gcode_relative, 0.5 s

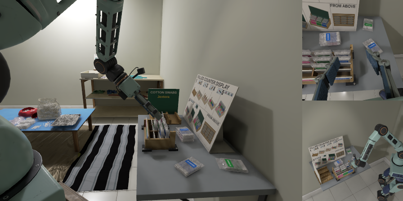R 525 65 168, 40 -58 -71, -62 -74 26, 72. Base. Camera 43 -283 400, 76 58 -28, 61 -79 3

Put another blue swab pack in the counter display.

G91 G1 X0.7 Y-118.3 Z-42.6 A24.8 B25.5 C14.2 S72.5
